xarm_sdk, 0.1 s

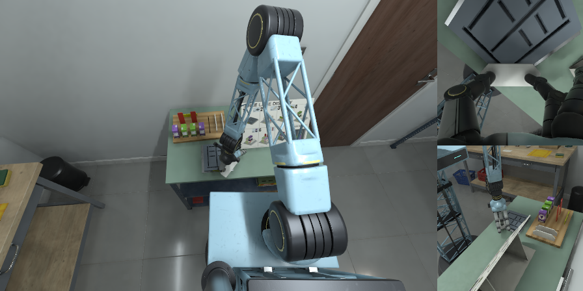R 456 150 49, 1 0 -100, 77 -63 0, 61, tips 0 -43 176, 30 125 157, 0 41 178, -30 125 157. Base. Camera 6 204 1069, 49 0 -87, 1 -100 0
arm.set_servo_cartesian([455.9, 150.4, 48.6, 179.7, -0.3, 50.8])
arm.set_gripper_position(340)
arm.move_thumb(0.0, -42.9, 176.1)
arm.move_index(30.3, 124.6, 156.6)
arm.move_middle(0.0, 41.4, 178.5)
arm.move_ring(-30.3, 124.7, 156.9)
base.move(0.0, 0.0, 0.0)

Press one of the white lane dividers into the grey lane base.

arm.set_servo_cartesian([452.8, 147.9, 46.5, 180.4, -0.3, 49.7])
arm.set_gripper_position(325)
arm.move_index(30.3, 124.2, 156.9)
arm.move_middle(0.0, 39.1, 178.7)
arm.move_ring(-30.3, 125.0, 157.2)
